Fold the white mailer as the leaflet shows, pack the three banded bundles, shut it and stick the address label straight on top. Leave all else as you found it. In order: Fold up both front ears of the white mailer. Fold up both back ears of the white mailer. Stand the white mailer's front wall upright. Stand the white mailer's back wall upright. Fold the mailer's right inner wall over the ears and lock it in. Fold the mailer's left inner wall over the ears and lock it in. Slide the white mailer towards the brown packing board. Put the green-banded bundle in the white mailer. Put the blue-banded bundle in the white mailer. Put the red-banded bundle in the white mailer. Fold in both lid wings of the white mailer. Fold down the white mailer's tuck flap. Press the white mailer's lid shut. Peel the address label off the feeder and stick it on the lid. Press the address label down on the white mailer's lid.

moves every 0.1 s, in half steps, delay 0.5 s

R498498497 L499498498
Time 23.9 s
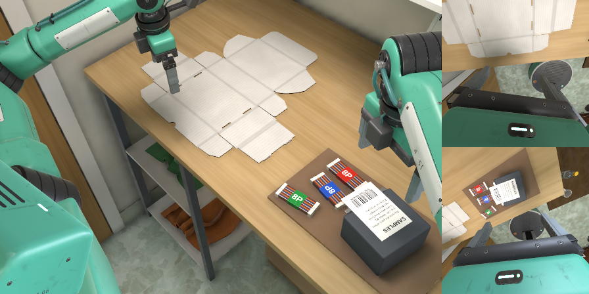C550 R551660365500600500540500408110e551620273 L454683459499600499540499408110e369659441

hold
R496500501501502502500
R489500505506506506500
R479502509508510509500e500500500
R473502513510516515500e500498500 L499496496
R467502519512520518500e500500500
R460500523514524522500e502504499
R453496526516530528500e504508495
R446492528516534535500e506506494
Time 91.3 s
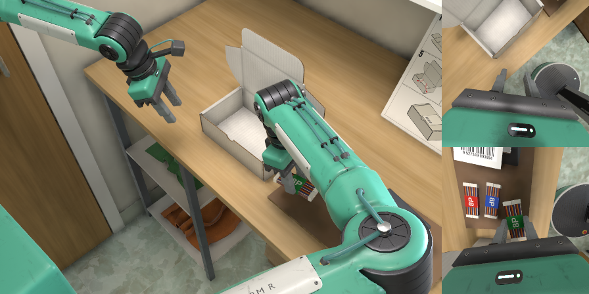C550 R520710400516598489442500418035e537639318 L460692438533595499479506402038e354628469

R468504602501422502500e459520569
R470510593502428499500
R476522580502438499500
R487546549503460501500
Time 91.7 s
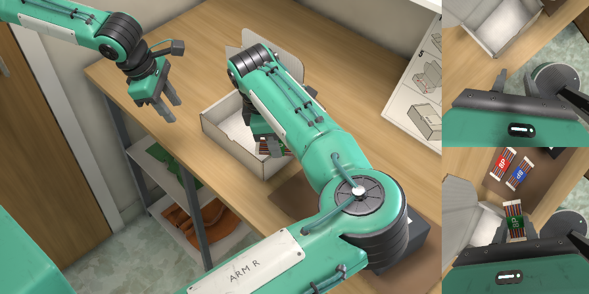C550 R512700417521598498493500400035e531635330 L460691438533595499479506402038e354628469

R494570520503480501500
R501586504e495548510
R502586499e493544512
R499568498
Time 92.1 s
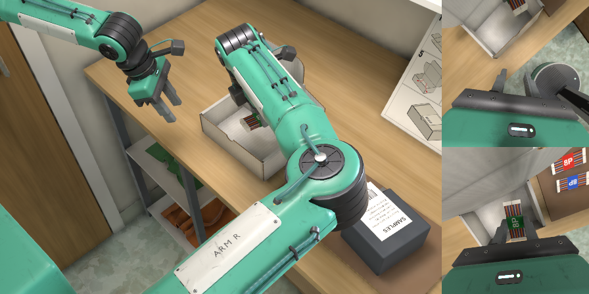C550 R505701439517598509550499413035e522638345 L460691438533595499479506402038e355627469

R498548497502500499510
R499524496502500499509
R499506496500500500500
hold
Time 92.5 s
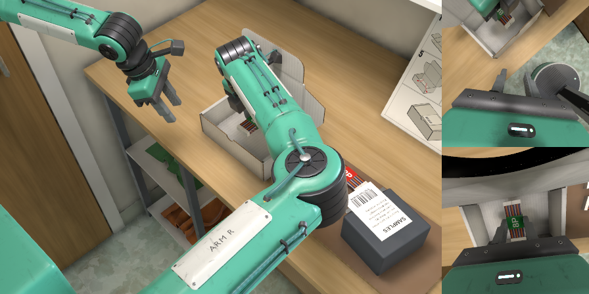C550 R503716447515598513566500425035e519647350 L460691438533595499479506402038e355627469

hold
hold
R501448497
R502400496e502448496
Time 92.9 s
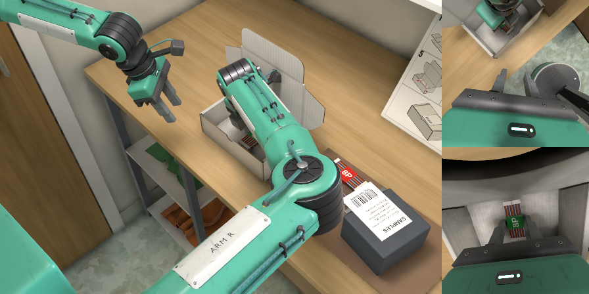C550 R503727447515598513566500425044e518653351 L459691438533595499479506402038e354628469

R503388491500494500500e505440490
R509402480500486500503
R523434451500464500500
R536470424500442500500
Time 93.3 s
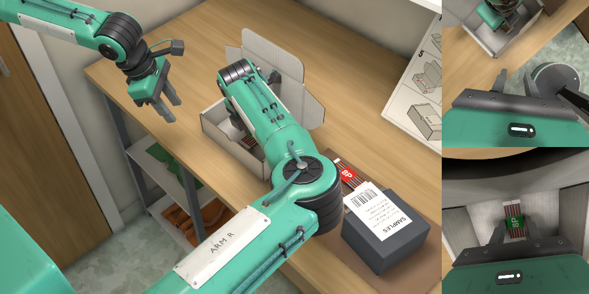C550 R503726447515598513566500425044e518654351 L459692438533595499479506402038e354628469

R549488406498432501500e563504399
R554494403498426501500e557508396
R561504410500426500500e547514400
R568516418500428500500
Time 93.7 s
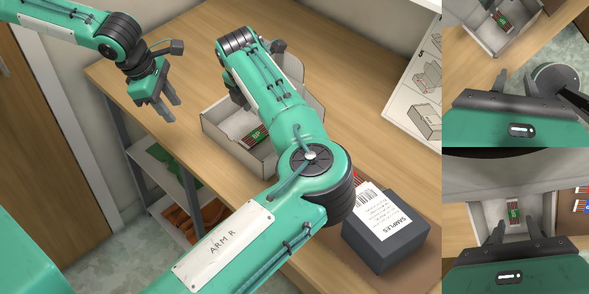C550 R504704444514598515572500431047e521642347 L459691438533594499479506402038e354628469

R574524423503432501500
R578530425503432501500
R580536432499436498500
R575538444496442498500e508526464
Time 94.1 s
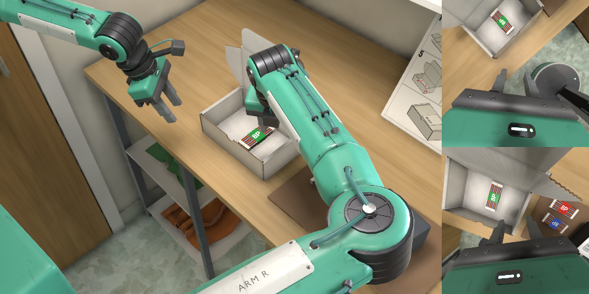C550 R515701424505598519597500477047e534641326 L460691438533595499479506402038e354628469

R548524467497464499500e502508482
R514506489499488498500e500500500
hold
hold
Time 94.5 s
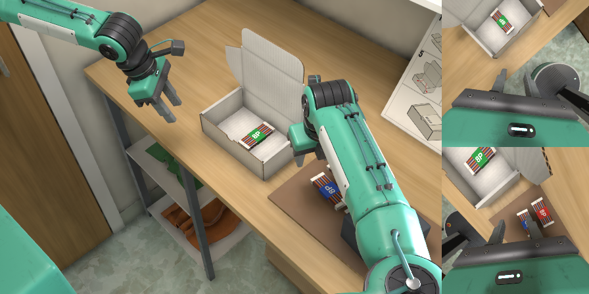C550 R532707408493598520596500529047e541648305 L460691438533595499479506402038e354628469

hold
hold
R494532499
R490562499500498500500
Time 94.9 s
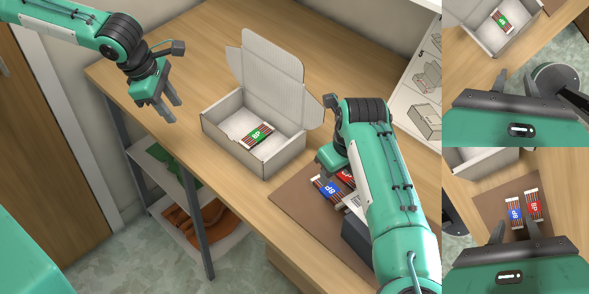C550 R541712402490598517587500550047e542650299 L460692438533595499479506402038e354628469

R494566499
R497550499
R497526499
hold
R499498498
